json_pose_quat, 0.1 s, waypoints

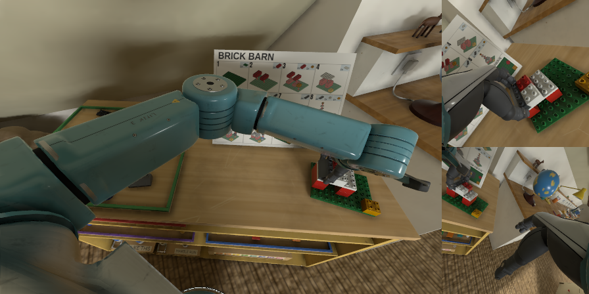R 454 -354 199, 0 0 -100, 100 0 0, 96, tips 15 -12 123, 21 106 124, 4 106 125. L 604 -70 64, 1 0 -100, -98 -21 -1, 57, tips 15 -12 124, 23 -84 126, 6 -84 125. Base. Head 32 49. Camera 228 42 456, 56 35 -75, 53 -85 0
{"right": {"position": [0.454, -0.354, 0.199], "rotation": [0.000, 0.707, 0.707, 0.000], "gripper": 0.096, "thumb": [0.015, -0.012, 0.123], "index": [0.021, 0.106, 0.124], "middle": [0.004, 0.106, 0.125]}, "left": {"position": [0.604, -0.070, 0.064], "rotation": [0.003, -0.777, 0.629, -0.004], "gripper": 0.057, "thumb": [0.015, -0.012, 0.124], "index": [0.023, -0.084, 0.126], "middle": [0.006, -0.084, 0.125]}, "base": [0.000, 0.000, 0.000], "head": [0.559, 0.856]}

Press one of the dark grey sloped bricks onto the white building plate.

{"right": {"position": [0.455, -0.355, 0.199]}, "left": {"position": [0.603, -0.070, 0.064], "rotation": [0.004, -0.776, 0.631, 0.002], "gripper": 0.045, "thumb": [0.015, -0.011, 0.124]}, "head": [0.554, 0.857]}
